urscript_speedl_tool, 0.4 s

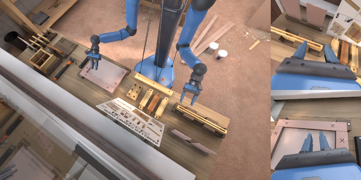R -412 878 535, -21 66 -72, -96 -1 27, 26. L 283 812 209, -25 64 -72, -94 0 33, 60. Base. Camera 1739, -7 93 35, 100 7 0

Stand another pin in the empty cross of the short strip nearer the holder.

speedl(in_tool([-0.055, 0.223, -0.050, -0.27, -0.01, 0.26]), a=5) # right
rq_move(177) # right
speedl(in_tool([0.000, 0.000, 0.000, 0.00, 0.00, 0.00]), a=5) # left
rq_move(93) # left
set_base([0.000, 0.000, 0.000])
